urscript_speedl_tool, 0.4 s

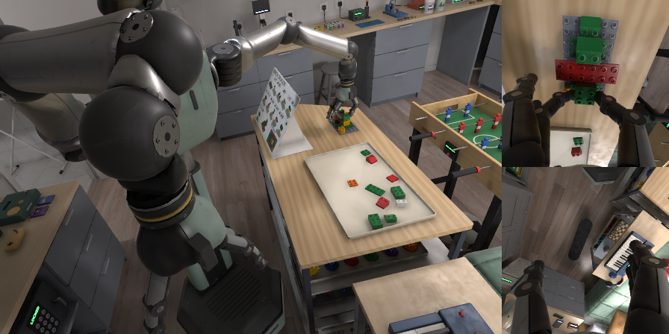R -119 347 216, 0 100 0, 72 0 69, 126, tips 0 -75 145, 23 74 147, 0 74 147, -23 74 147. L 325 754 1299, -2 100 -1, 99 2 17, 25, tips 0 22 145, 23 -78 145, 0 -21 146, -23 -79 144. Base. Camera 1631, -11 60 79, 99 17 0

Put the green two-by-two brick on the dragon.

speedl(in_tool([0.000, -0.001, 0.000, 0.00, 0.00, 0.00]), a=5) # right
rq_move(0) # right
set_thumb([0.000, 0.000, 0.000]) # right
set_index([0.000, 0.000, 0.000]) # right
set_middle([0.000, 0.000, 0.000]) # right
set_ring([0.000, 0.000, 0.000]) # right
speedl(in_tool([0.000, -0.002, 0.009, -0.01, -0.01, 0.00]), a=5) # left
rq_move(234) # left
set_thumb([0.000, 0.000, 0.000]) # left
set_index([0.000, 0.000, 0.000]) # left
set_middle([0.000, 0.000, 0.000]) # left
set_ring([0.000, 0.000, 0.000]) # left
set_base([0.000, 0.000, 0.000])
